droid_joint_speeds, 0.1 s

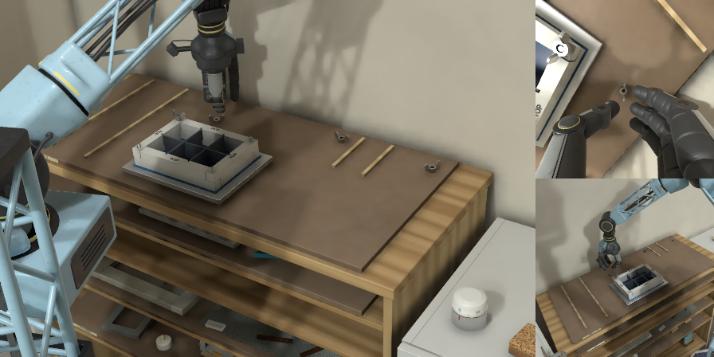R joints 37 62 51 88 -57 50 19, 841 -73 77, 13 3 -99, 97 21 13, 16, tips 0 -20 175, 30 20 178, 0 19 178, -30 20 178. Torso joints 630. Camera -851 -687 1010, 80 25 -54, 25 -97 -6

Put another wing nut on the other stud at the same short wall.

[-0.01, 0.03, -0.01, -0.04, 0.00, 0.01, -0.02, 0.90, 0.000, 0.000, 0.000, 0.000, 0.000, 0.000, 0.000, 0.011, 0.002, 0.000, 0.000, 0.000, -0.001]
